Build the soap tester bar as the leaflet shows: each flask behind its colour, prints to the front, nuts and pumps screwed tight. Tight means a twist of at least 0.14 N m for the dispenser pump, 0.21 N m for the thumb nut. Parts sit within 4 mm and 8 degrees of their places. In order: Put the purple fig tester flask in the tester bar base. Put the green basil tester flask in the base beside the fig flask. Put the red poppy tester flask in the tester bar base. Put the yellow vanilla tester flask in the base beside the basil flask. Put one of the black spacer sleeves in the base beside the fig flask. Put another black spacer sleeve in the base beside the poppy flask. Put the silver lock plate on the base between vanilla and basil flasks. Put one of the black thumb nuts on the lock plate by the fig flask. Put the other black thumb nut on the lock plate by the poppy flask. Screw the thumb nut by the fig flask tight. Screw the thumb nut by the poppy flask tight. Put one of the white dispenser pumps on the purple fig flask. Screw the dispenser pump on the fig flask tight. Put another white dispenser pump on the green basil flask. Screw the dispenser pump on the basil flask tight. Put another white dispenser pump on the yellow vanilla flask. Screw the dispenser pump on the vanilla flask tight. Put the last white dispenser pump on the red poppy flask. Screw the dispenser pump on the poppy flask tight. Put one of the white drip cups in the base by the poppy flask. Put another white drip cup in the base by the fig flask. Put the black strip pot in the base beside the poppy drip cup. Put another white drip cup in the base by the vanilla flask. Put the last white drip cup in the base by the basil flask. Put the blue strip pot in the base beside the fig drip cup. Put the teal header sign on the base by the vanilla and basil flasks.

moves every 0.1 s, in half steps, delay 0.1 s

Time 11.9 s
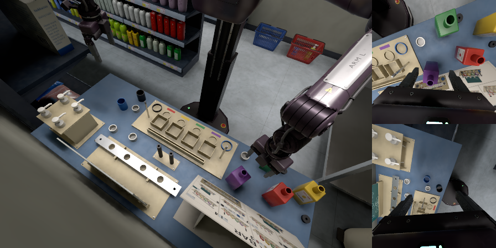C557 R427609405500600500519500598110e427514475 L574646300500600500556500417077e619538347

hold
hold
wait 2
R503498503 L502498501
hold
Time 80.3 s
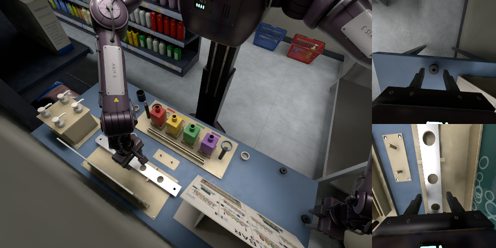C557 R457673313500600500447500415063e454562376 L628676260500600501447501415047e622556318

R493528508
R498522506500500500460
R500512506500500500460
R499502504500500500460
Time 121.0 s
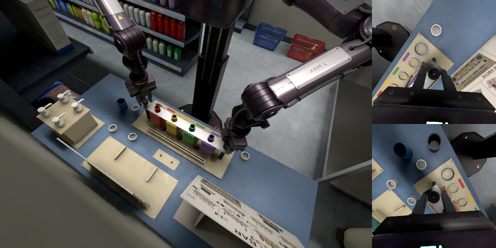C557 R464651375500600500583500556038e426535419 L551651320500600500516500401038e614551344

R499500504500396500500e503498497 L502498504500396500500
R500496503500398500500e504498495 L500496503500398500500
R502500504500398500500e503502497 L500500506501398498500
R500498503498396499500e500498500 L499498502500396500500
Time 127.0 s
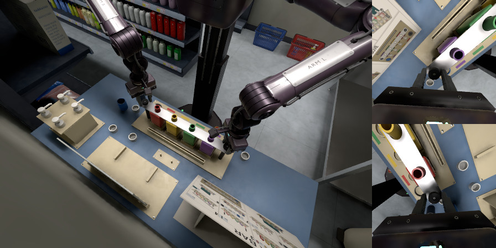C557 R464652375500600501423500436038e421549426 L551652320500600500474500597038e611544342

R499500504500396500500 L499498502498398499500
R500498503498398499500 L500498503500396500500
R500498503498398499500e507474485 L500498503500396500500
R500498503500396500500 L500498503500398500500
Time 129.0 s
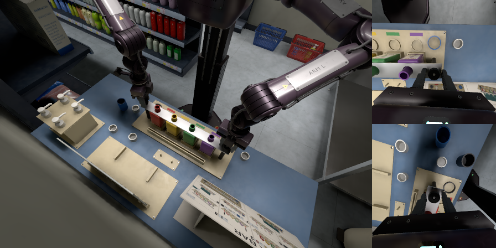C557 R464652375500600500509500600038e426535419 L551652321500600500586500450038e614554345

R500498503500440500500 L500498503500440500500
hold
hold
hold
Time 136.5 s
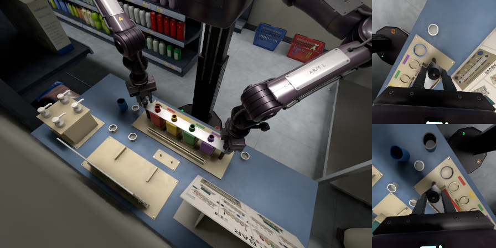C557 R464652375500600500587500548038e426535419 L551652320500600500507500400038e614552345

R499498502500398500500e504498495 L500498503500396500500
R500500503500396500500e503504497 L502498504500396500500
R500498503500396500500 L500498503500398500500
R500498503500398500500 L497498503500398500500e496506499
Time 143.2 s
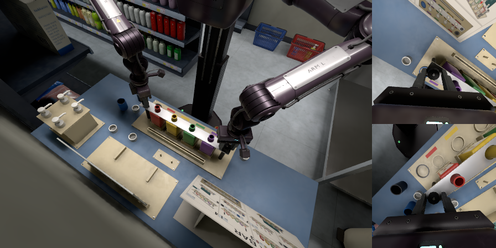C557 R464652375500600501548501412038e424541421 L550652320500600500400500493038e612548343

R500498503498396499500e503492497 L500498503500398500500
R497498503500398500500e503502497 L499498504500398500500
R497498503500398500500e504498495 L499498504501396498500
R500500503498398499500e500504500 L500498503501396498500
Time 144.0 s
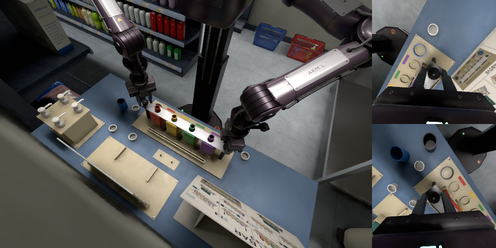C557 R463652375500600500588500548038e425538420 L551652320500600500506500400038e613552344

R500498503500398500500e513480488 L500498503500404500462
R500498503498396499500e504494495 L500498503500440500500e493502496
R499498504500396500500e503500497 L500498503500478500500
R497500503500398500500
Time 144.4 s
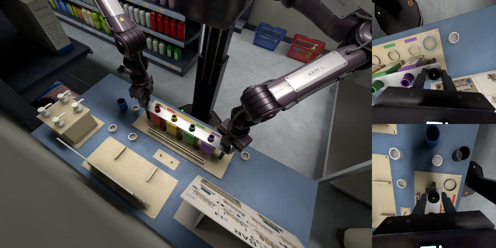C557 R464652375500600500528500596038e427535419 L551653321500600500565500424036e614554345

R499500502500404500462
R500498503500440500500
hold
hold
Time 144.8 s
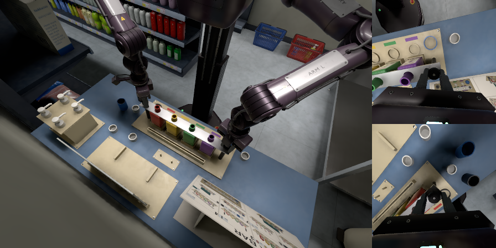C557 R464652375500600500464500593038e429531417 L551652320500600500567500425027e614553345

R499498502500500500500
hold
hold
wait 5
R499498502500544500500 L500500503500546500500
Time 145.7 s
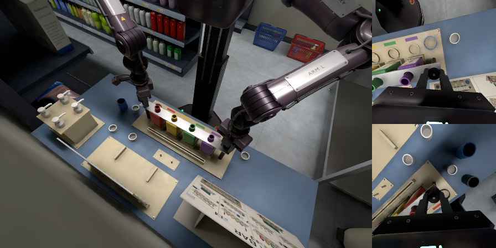C557 R464652375500600500463500593028e429531417 L551652320500600500566500425027e614553345

R499500502500588500500 L500500503500590500500
R499500502500602500500 L500500503500604500500
R497500503500602500500 L500500503500606500500
R499500504500602500500 L500500503500606500500e492488493
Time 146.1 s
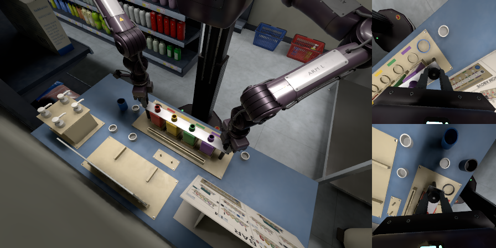C557 R464652375500600500514500599028e426536419 L551652320500600500519500402027e614553345

R499500504500604500500 L500500503500606500500
R499500504500604500500 L500500503500606500500
R499500504500604500500e492526512 L500500503500604500500
R499500504500602500500 L500500503500604500500
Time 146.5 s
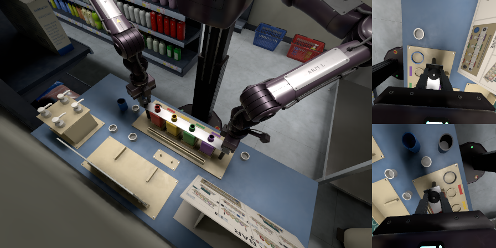C557 R464652374500600500580500560028e423543422 L551652320500600500443500418027e613550344

R500500506500602500500 L500500503500606500500
R500500506500604500500 L499500502500606500500
R500500506500604500500e496524507 L499500502502606501500
R502500504500602500500 L499500502502606501500e494494495
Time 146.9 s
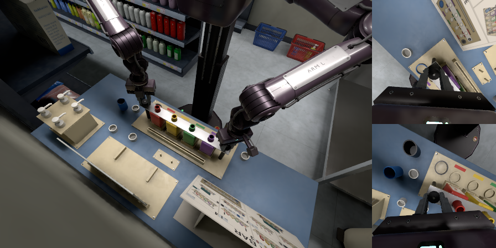C557 R463652374500600500599500485028e422549425 L551653320500600500401500484027e612548343

R502500504500602500500 L499500502500606500500
R503500505500602500500 L499500502499604502500
R503500505500602500500 L499500502502604501500
R503500505500604497500 L499500502502606501500e490488494
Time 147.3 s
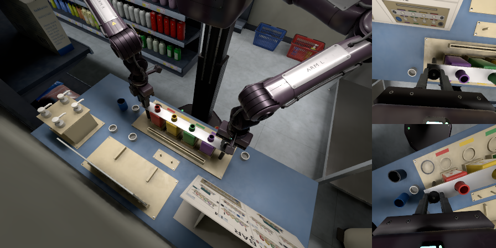C557 R463652375499600500560500420028e421554427 L551653320500600500420500560027e611547343

R503500505500604497500e500516506 L499500502502604501500
R503500503500602500500e501500498 L499500502500594500500
R503500503500602500500e504502495 L499500502502582501500
R503500503500602500500e502496494 L499500502502560501500
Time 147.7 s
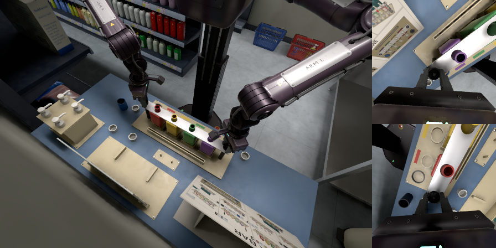C557 R463652375500600500486500401028e421557429 L551653320501600500483500599027e610544342

R503500503500602500500e502496494 L499500502500538500500
R503500503500604500500e501500498 L500500503500522500500
R503500503500604500500e501502498
R502500501500604500500e501504498
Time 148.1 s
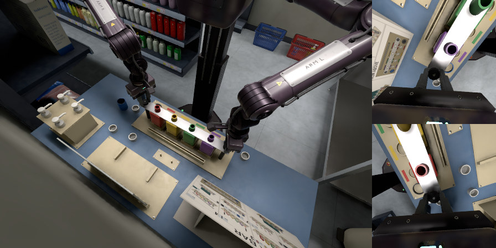C557 R463653375500600500420500440028e421557428 L551653320501600500513500599027e609543341

R502500501500604500500e501496496
R502500501500596500500
R500500503500582500500
R500500503498558499500
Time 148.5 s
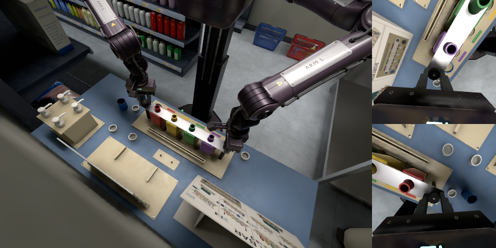C557 R463653375500600501400500510029e421557428 L551653320500600500513500599027e609543341

R500500503498536499500
R500500503500520500500
hold
hold
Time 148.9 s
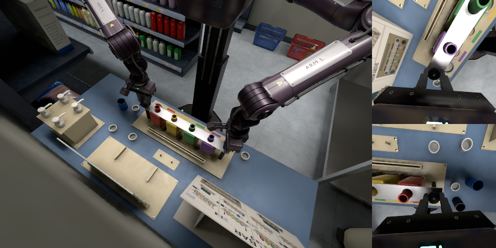C557 R463653375500600500408500538027e421559429 L551653320500600500514500599027e609543341

R500498503500502500514 L500500503500502500514
hold
hold
hold
hold
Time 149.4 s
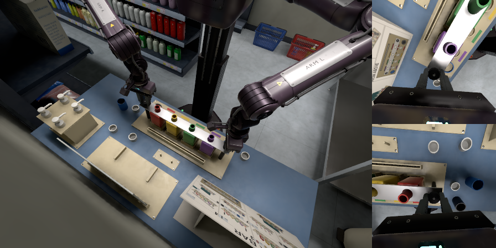C557 R463653375500600500408500539034e421559429 L551653320500600500514500599027e609543341

R500500503
hold
hold
hold
R500482503e498484496 L500474503
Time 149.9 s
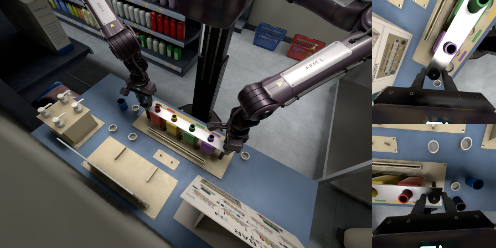C557 R464653375500600500408500540041e421559429 L551653320500600500515500599041e609543341

R499462502e497464492 L500454503500494500500
R499448502e495448490 L507456501499472502500
R500442506e496440489 L515470497500448500500
R500446503e497450495 L524482494500424500500
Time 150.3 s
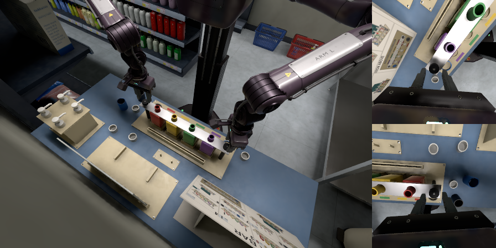C557 R464644375500600500408500539041e420552429 L552645320500600500500500600041e612541343

R499460502e498466499 L531490492500410500500
R499480502e502478494 L533498492500404500500
R499494504e502490494 L533506492500402497500
Re501502498 L533508492500400497500e513510509
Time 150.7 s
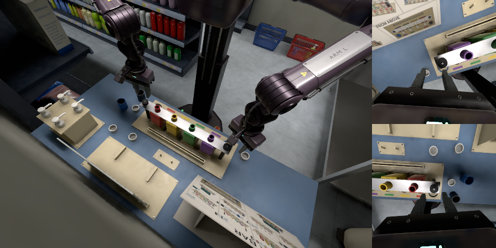C557 R463637375500600500408500540041e419544428 L559644318500600500437499577041e618541346

L532510493500400500500e513504509
R500500503 L529514494500400500500e513504509
L528520495500402500500e506510505
L525520492498402499500
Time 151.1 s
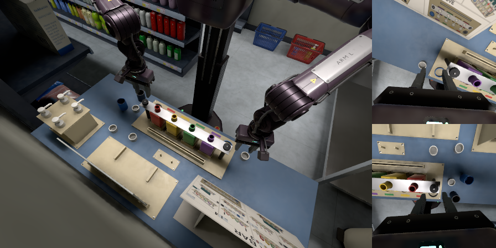C557 R464637375500600500408500540041e419544428 L565647316500600501401500512041e622543349

L525524495498402499500
L521528497500400500500
L518528497500400500500
L518528497500406500500
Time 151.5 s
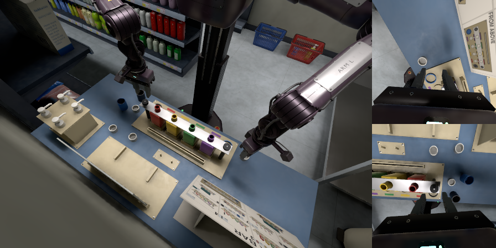C557 R464637375500600500408500540041e419544428 L571653314500600501419500441041e624546350

L518526497500414500500
L514520499498432499500
L507514501498454499500e494500495
L503506500500476500500
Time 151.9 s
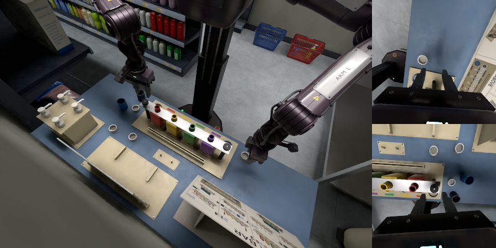C557 R464637375500600500408500539041e419544428 L574659313500600500465500406041e624548351

L500498500
hold
hold
hold
B506505506
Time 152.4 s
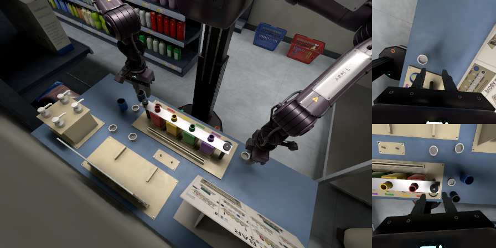C557 R464637375500600500408500540041e419544428 L574659313500600500471500404041e624548351

B516512515
B527520524
B534526531
B537529534
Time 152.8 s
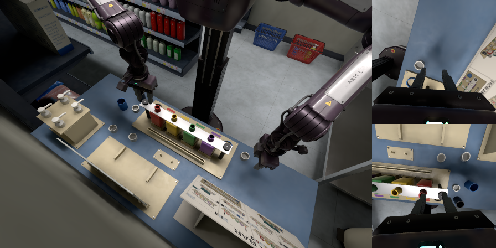C557 R468637362500600500406500535041e421544415 L582659306500600500476500403041e628548346

B535527532
B529522526
B519515518
hold
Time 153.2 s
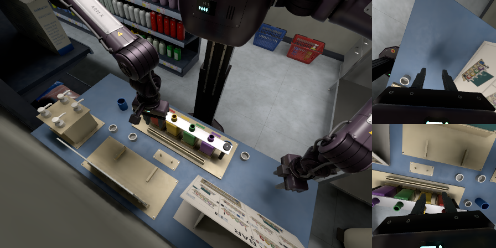C557 R480638335500600501403500526041e428544385 L599660290499600501485501401041e641548337

hold
hold
hold
hold
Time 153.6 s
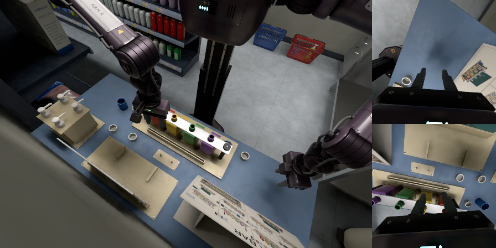C557 R480637337500600500403500526041e428544383 L599658292500600500486500401041e643548336

hold
hold
hold
hold
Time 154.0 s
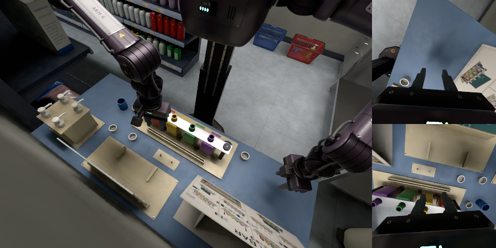C557 R481637335500600501403500525041e429544382 L600660291500600501486500401041e642548335

hold
R472498511500504500500
R445498518500510500503
R416496528500514500500
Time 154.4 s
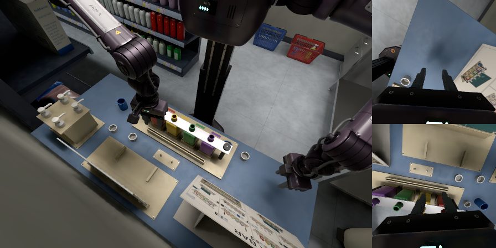C557 R477637337500600501404500528041e427544383 L599659291500600500486500401041e642548335

R394494538500518500504
R381494543500520500500e454488581
R378494543500520500500e462484584
R378494540500520500500
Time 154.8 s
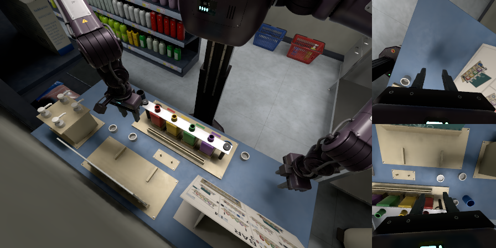C557 R453636344500600500409500541045e417542400 L599659291500600500486500401041e642548336

R379494539500520500503
R380496542500520500500
R378494540499520502500
R378494540499520502500
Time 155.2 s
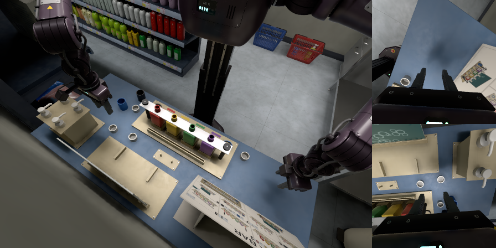C557 R426635353501600500416500554048e411541418 L599659291500600500486500401041e642548335

R380494542500520500503e496494541
R389496539500520500500e501494527
R403496533502516501500e497496513
R428508525502510501500
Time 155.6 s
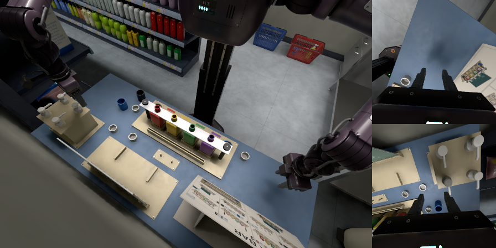C557 R401634361501600500425501566051e410541430 L599659291500600500486500401041e642548335

R452518516
R478524510499502502500
R496522505
R502512501
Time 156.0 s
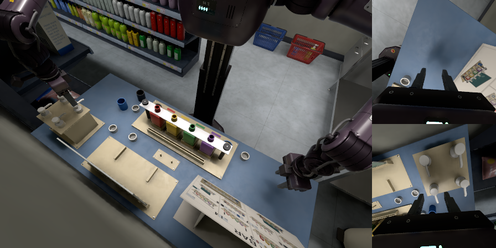C557 R392639364501600500427500569051e410542430 L599659291500600500486500401041e642548335

hold
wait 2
R502500501
R500508503
R499524504500498500500
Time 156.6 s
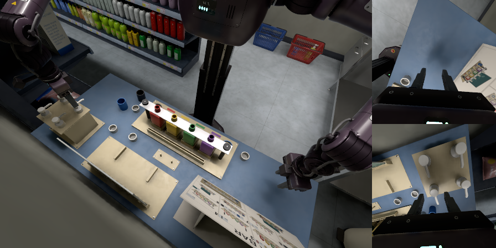C557 R392640364500600500427500569051e410542430 L599659291500600500486500401041e642548335

R497538503
R500550503
R500548503
R500540503
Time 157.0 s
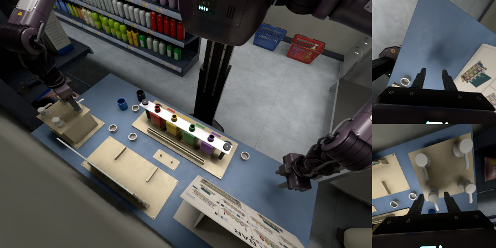C557 R391648364500600500427500568051e410545427 L599659291500600500486500401041e642548335

R502526501500500500460
R503510503500500500460
R502500501499500502460
hold
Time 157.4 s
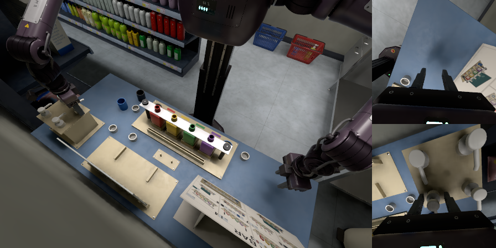C557 R391654364501600500427500568051e410547425 L599659291500600500486500401041e642548335

R502498504500500500460
R500498503500500500468
R502498501
hold
hold
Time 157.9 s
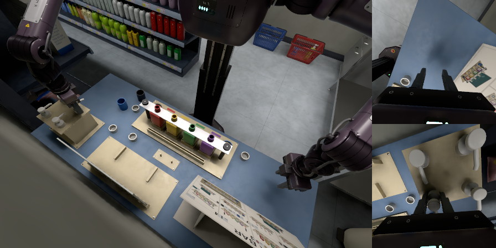C557 R391654364500600500427500568032e410547426 L599659291500600500486500401041e642548335

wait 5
R503498500
hold
hold
hold
R500472503
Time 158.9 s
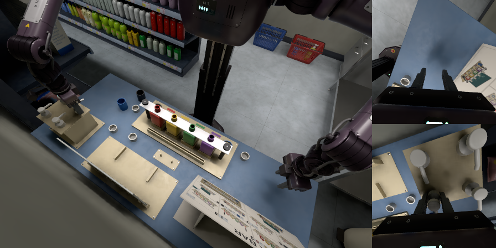C557 R392654363500600500427500568032e410547426 L599659291500600500486500401041e642548335

R500444503e498474509
R502424501e497468510
R502414501e501474514
R500410503
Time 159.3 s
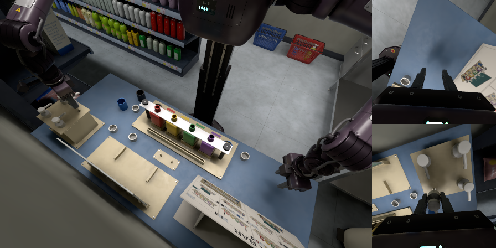C557 R392641363500600500427500568032e410543429 L599659291500600500486500401041e642548335

R503414503501498498500
R507424501501494498500e502474501
R513438498500484500500e502466494
R528456495502460501500e502470491
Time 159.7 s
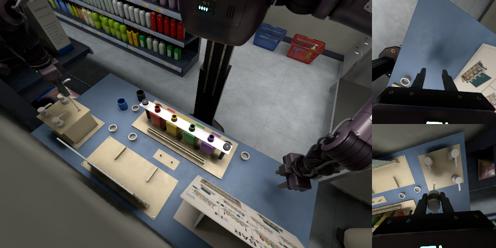C557 R392624363500600500424500565032e410538433 L599659291500600500486500401041e642548335

R548472491500436500500e502480489
R564484487500416500500
R577490484500406500500
R581494483500402500500
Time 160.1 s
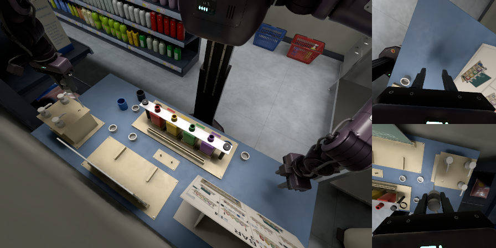C557 R404618361500600500402500518032e410533433 L599659291500600500486500401041e642548335

R581494483500402500500
R581494483500400500500e503486466
R581496483501400498500e504482461
R581494483501402498500e507482456
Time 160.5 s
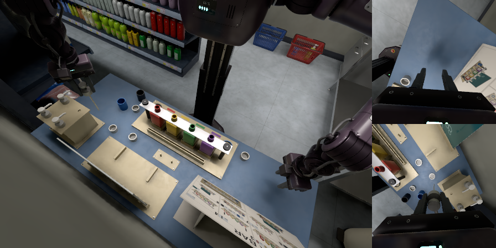C557 R421617356499600500417500445032e410531428 L599659291500600500486500401041e642548335

R581494483500402500500e508484454
R581494483498402499500e511484451
R580494484498402499500e512482452
R580494484498400499500e516480448
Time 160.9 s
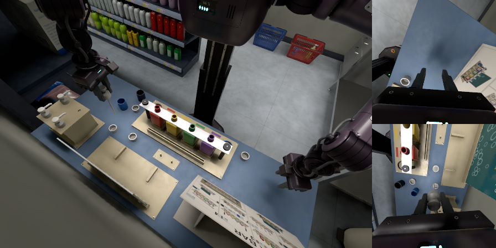C557 R439616352500600500477500403032e412527419 L599659291500600500486500401041e642548335

R580494484500400500500
R579492481500402500500
R578494483500402500500
R580494484500402500500e532478438
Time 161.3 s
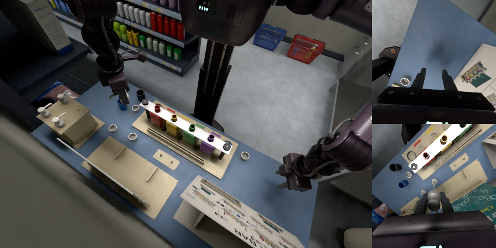C557 R457615348499600500550500414032e416523407 L599659291500600500486500401041e642548335

R580494484500400497500e537478439
R578494483500400497500e541478440
R578494483498402499500
R577492484500402500500
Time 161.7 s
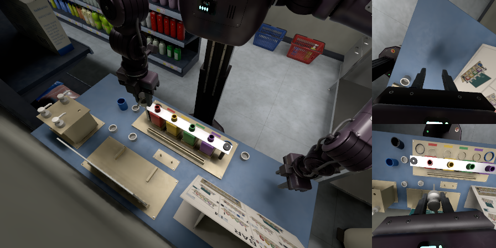C557 R475614344500600500596500473032e424518394 L599659291500600500486500401041e642548335

R580494484500402500500
R580494484498402499500e559480447
R580494484498400499500e562476453
R577494484500400500500e562488453
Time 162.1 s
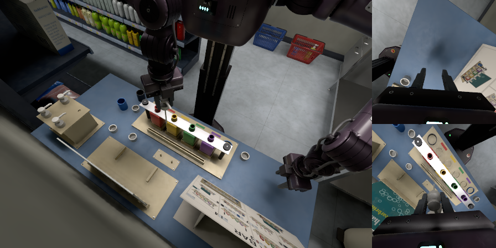C557 R492613340500600500589500546032e436514381 L599660291500600500486500401041e642548335

R577494484500402500500
R577494484500402500500
R578492483498400499500
R580492484500400497500
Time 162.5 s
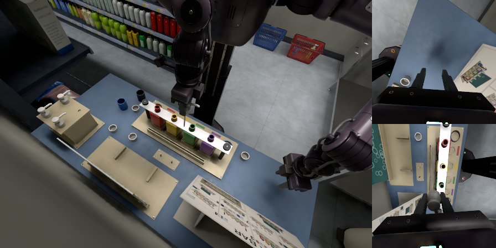C557 R510612335499600500533500594032e451511372 L599659291500600500486500401041e642548335

R578494486500402500500
R576494486500402500500
R573496486500406500500
R560504488498420499500
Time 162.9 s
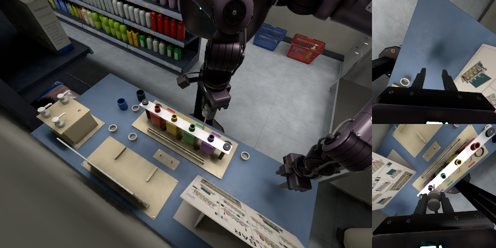C557 R527611331500600500460499591032e468507367 L599660291500600500486500401041e642548335

R541512493498440499500
R521520497501464498500
R507524501501484498500
R500524503
